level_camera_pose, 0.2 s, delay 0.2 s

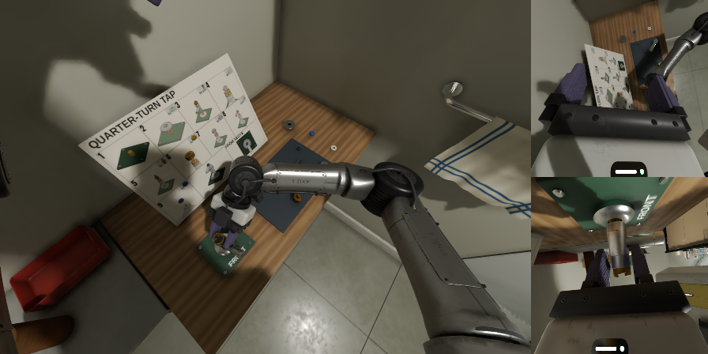R -107 494 101, -36 70 -62, 86 -1 -51, 35. L -132 57 296, 50 70 52, 49 27 -83, 94. Base. Head -4 62. Camera 575, 0 88 48, 100 0 0
R473624275464570438586499449035 L467514324550570552549527417094 B500500500 E500500

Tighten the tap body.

R474622276464570438586499449042 E501500
